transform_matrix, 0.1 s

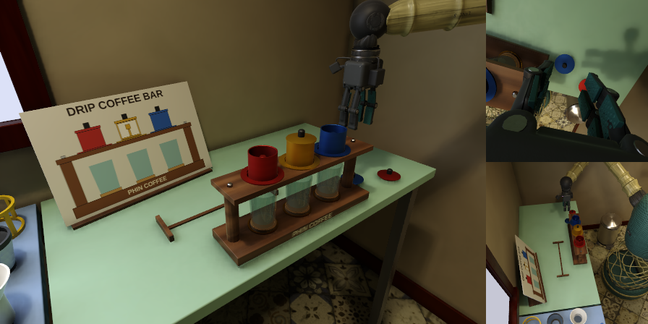R 641 -291 180, 0 0 -100, -1 -100 0, 51. Camera 210 367 433, 74 -50 -45, -58 -82 -3
matrix: 1.000 -0.011 -0.004 0.641 -0.011 -1.000 -0.005 -0.291 -0.004 0.005 -1.000 0.180; gripper: 0.051

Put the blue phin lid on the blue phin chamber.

matrix: 1.000 -0.010 -0.003 0.641 -0.010 -1.000 -0.005 -0.290 -0.003 0.005 -1.000 0.168; gripper: 0.028
